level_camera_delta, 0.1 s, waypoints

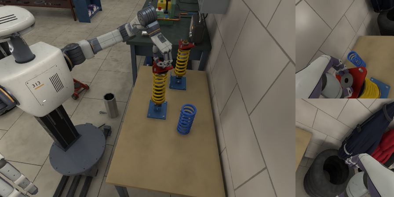R -272 345 112, 0 100 0, 86 0 -51, 96, tips 15 -12 123, 21 106 124, 4 106 125, -13 107 122, -28 104 102. L 67 474 691, 0 100 -1, -75 1 67, 34, tips 15 -22 124, 24 -71 125, 6 -71 125, -10 -43 56, -22 -42 51. Base. Camera 840, 0 73 69, 100 0 0

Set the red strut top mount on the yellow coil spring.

R499500500 L500523500500500500486t504470490i498516496m500516495r500500500l501501501 B500500500
